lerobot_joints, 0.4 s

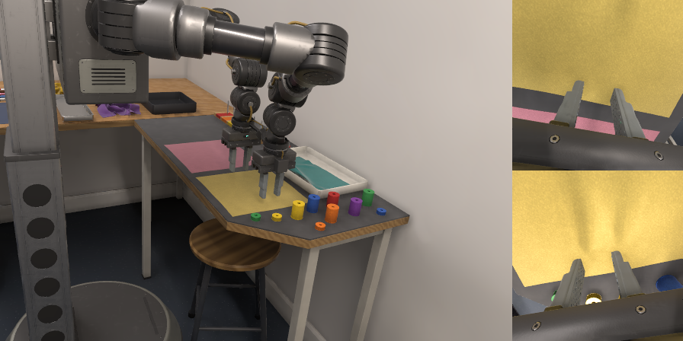R joints 89 29 -121 109 -60 -11 73, 452 -226 36, 0 0 -100, 100 8 0, 36. L joints 84 -9 -113 85 -68 -4 99, 438 -42 36, 0 0 -100, -100 -7 0, 35. Torso joints 736. Base. Camera -95 -1162 563, 43 81 -40, 90 -43 10
{"right_j1.pos": 89.1, "right_j2.pos": 29.4, "right_j3.pos": -121.2, "right_j4.pos": 109.3, "right_j5.pos": -60.0, "right_j6.pos": -10.8, "right_j7.pos": 72.8, "right_grip.pos": 32, "left_j1.pos": 84.1, "left_j2.pos": -8.9, "left_j3.pos": -112.9, "left_j4.pos": 85.3, "left_j5.pos": -67.7, "left_j6.pos": -4.1, "left_j7.pos": 98.6, "left_grip.pos": 32, "t1.pos": 736.0, "forward.pos": 0.0, "left.pos": 0.0, "turn_left.pos": 0.0}

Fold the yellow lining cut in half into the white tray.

{"right_j1.pos": 86.2, "right_j2.pos": 28.8, "right_j3.pos": -121.7, "right_j4.pos": 106.5, "right_j5.pos": -58.5, "right_j6.pos": -12.0, "right_j7.pos": 70.8, "right_grip.pos": 32, "left_j1.pos": 81.6, "left_j2.pos": -9.5, "left_j3.pos": -114.4, "left_j4.pos": 82.8, "left_j5.pos": -66.2, "left_j6.pos": -5.4, "left_j7.pos": 96.9, "left_grip.pos": 32, "t1.pos": 736.2, "forward.pos": 0.0, "left.pos": 0.0, "turn_left.pos": 0.0}
